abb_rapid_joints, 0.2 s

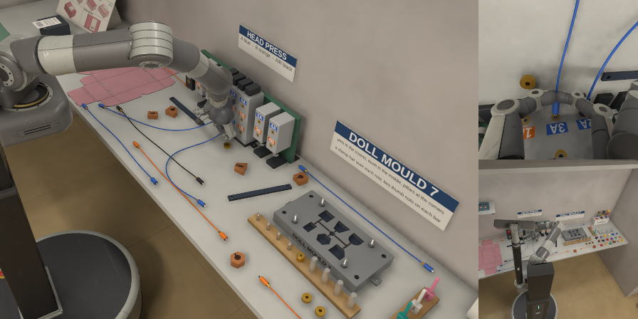R joints 44 71 47 94 -73 36 -74, 681 -43 37, 22 19 -96, -12 98 17, 0, tips 0 -14 159, 30 126 155, 0 6 162, -30 126 156. Torso joints 865. Base. Camera -28 -1224 1107, 42 62 -66, 86 -51 6
MoveAbsJ [43.6,70.7,46.9,94.4,-73.1,36.4,-74.0], vmax, fine, tool0;
g_MoveTo 0.0;
Set_thumb [0.0,-14.0,159.0];
Set_index [30.3,126.4,155.5];
Set_middle [0.0,5.9,161.7];
Set_ring [-30.3,125.9,155.7];
Set_torso [865.3];
Set_base [0.0,0.0,0.0];

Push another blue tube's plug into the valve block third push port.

MoveAbsJ [43.4,71.0,47.0,93.6,-72.9,36.7,-74.6], vmax, fine, tool0;
g_MoveTo 0.1;
Set_thumb [0.0,-1.8,150.9];
Set_index [30.3,126.5,154.9];
Set_middle [0.0,-13.9,148.6];
Set_ring [-30.3,126.6,155.8];
Set_base [0.1,0.0,0.0];
